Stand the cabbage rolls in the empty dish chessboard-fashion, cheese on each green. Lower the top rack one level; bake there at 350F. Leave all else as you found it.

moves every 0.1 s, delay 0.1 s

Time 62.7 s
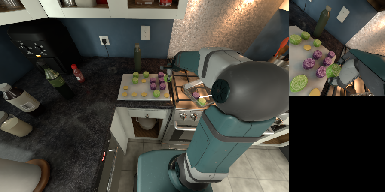C550 R546621390494600501513500599025t515519624i515573625m506544565e545535279 E500550

R557501484500512499500
R558500483500513499500
R556502484500513500500
R546509487500510500500t500507499i500493499
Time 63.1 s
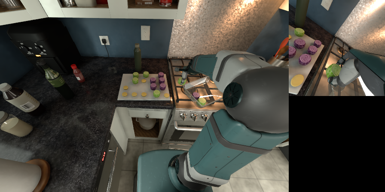C550 R566621384495600502529500596025t515519624i515573625m506544565e547534275 E500550

R535516490499507499500
R521512494499504499500
hold
hold
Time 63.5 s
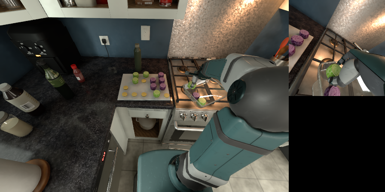C550 R580626380495600502540501592024t515519624i514573625m506544565e549535276 E500550

R501500500
hold
hold
hold
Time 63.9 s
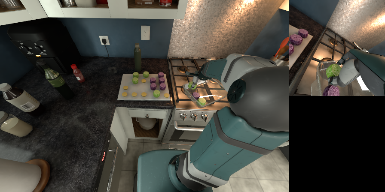C550 R581626380495600502540500592024t515519624i514573625m506544565e549535276 E500550

R500511500
R500523500
R500525501
R500522500
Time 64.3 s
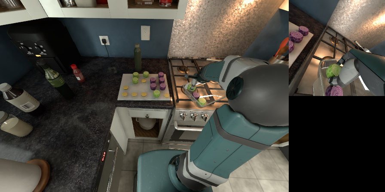C550 R581633380495600502540501592024t515519624i514572625m506544565e550535279 E500550

R500516499
R500513499t500505500i501496500
R500507500t500502500i500499500
Rt500499500i500501500
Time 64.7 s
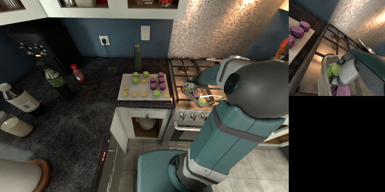C550 R581640380495600502540500592024t515519625i515573625m506544565e552536283 E500550

Rt500497500i500503500
Rt500495500i500505500
Rt500495500i500506500m500499504
Ri500504500m500500506
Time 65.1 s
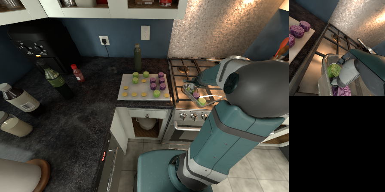C550 R581639380495600502540500592031t515515625i514578625m506544565e552536283 E500550

Rm500500506
Rm500500505
Rm500500504
hold
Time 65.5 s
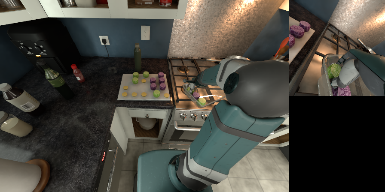C550 R581639380495600502540500592033t515513624i515580625m506543572e552536283 E500550

hold
R500482500
R498465503500499500500t501496500i501504500
R489462513500494498500
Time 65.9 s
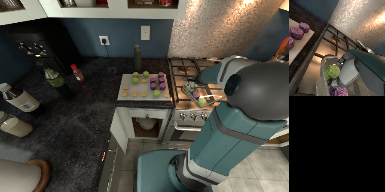C550 R581634380495600502540500592034t515513624i515580625m506544574e551536281 E500550

R479472525499489497500t500497500
R471488536499485495500
R466502540500483495500
R463508542500483494500
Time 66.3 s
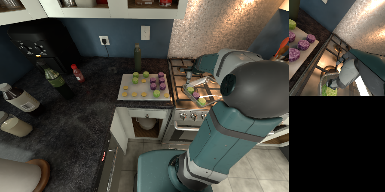C550 R570625394502600500520499598039t515510624i515584625m506544574e549537286 E500550

R462510543500483494500
R462510543500484494500
R462510543500484494500
R462509543501485494500
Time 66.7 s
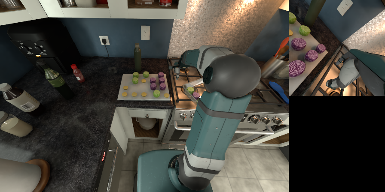C550 R557629410509600500498500600039t515510624i515584625m506544574e548541298 E500550

R462509542501485495500
R462511542501486494500
R464514540502486495500
R473524530502490496500
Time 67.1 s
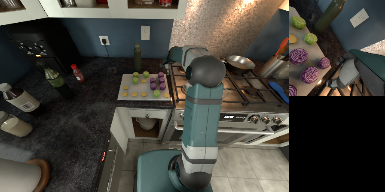C550 R541634430519598504474500597039t515510624i515584625m506544574e543554317 E500550

R484530517501494498500
R492521508
R497508503501499500500
hold
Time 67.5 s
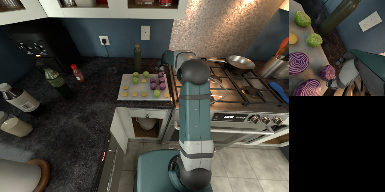C550 R536642435520598506469501595039t515510624i515584625m506544574e541559322 E500550

R500500499
hold
hold
R499506499t500502500i500498500
R498512499t500501500i500499500
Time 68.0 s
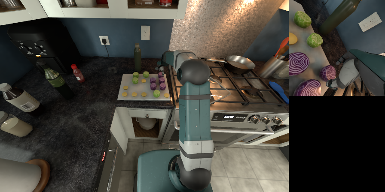C550 R536642435520598507469500595039t515510624i515584625m506544574e541559322 E500550

R499515500
R500514500
R500509500
hold
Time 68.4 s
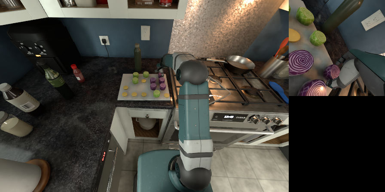C550 R536648435520598507469500595038t515511624i516583625m506544574e541561324 E500550

hold
Rt500504500i500495500
hold
Rt500504500i500495500
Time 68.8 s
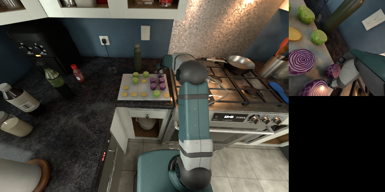C550 R536649435520598507469500595035t515512625i516580625m506544574e541561324 E500550

Rt500504500i500495500
Rt500504500i500495500
Rt500501500i500499500
Rt500505499i500495499m500500498
Rt500506499m500500497
Rt500507499i500493499m500500497
Rt500507499m500500497
Rm500500497
Rm500500497
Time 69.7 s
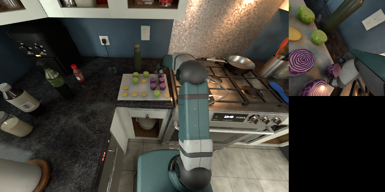C550 R536649435520598507469500595029t515516624i515575625m506544570e541561324 E500550

Rm500500497
R500496500
R500481500t500506500i501493500m500500497
R500464499
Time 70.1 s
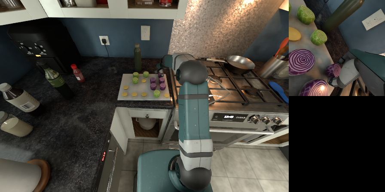C550 R536648435520598507469500595027t515517624i515574625m506544567e541561324 E500550

R501451498t500507499i501493499m500501498
R504448495
R515455485500502500500
R526467473500504500500
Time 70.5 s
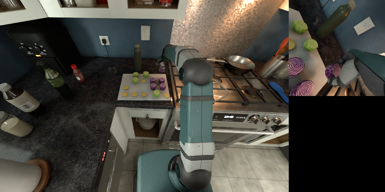C550 R536630434520598507469500595026t515517624i515573625m506545564e542555318 E500550

R533482465500506500500
R537494461499507500500
R539500459499507500500
R540500459499508500500
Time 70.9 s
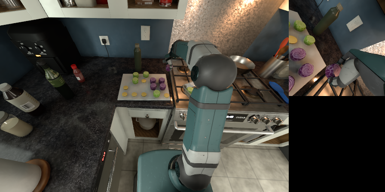C550 R549621420521598505477500597026t515518624i515573625m506545564e545545305 E500550

R540500459499508500500
R540501459499509500500
R541501459500509500500
R541500458500509500500
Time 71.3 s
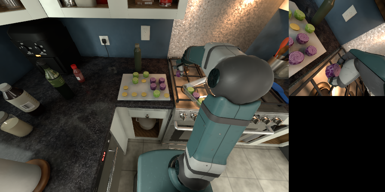C550 R565621402521598503489500599025t515518624i515573625m506545564e548539290 E500550

R541500459499510500500
R541501459499510500500
R542501459499511500500
R542500458499512500500
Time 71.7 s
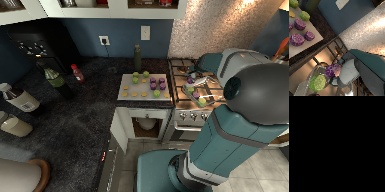C550 R582621384521598500503500600025t515518624i515573625m506545564e549535278 E500550

R542500458499512500500
R540502460500512499500t501506500
R534510466500510499500
R526516475499508500500
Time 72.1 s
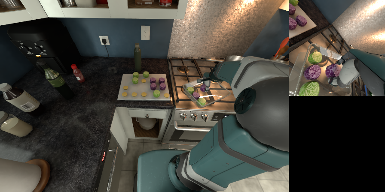C550 R598622367521598496521500598025t515519624i515573625m506545564e548534269 E500550

R516512486
R508504495
R503500498500500499500
hold
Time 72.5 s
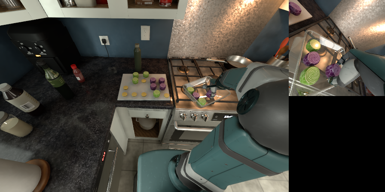C550 R605626360520598494528500596025t515519624i515573625m506545564e548534268 E500550

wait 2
R500500500
hold
R500502500
R500512500
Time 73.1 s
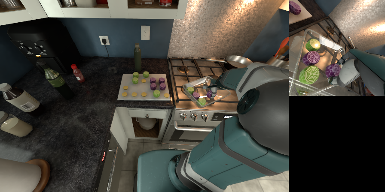C550 R605626360521598494528500596025t515519624i515573625m506545564e548534268 E500550

R500522500
R500524500
R500521500
R500516500
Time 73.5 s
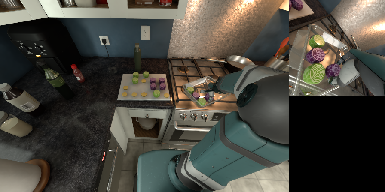C550 R605635360521598494528500596025t515519624i515573625m506545564e550534271 E500550

R500513500t500505499
R500507500t500502500i500498500
Rt500499500i500501500
Rt500497500i500503500
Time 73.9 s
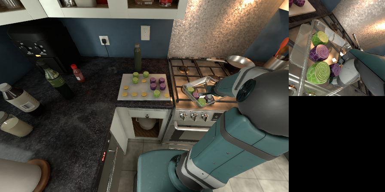C550 R605639360521598494528500596026t515518624i515573625m506545564e552535274 E500550

Rt500495500i500505500
Rt500495500i500506500m500499504
Rt500497500m500499507
Rt500497500m500499507
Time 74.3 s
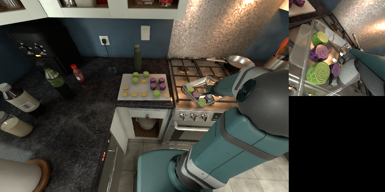C550 R605639360521598494528500596031t515515624i515579625m506544566e552535274 E500550

Rm500500506
hold
Rt499497500
Rm500500501
hold
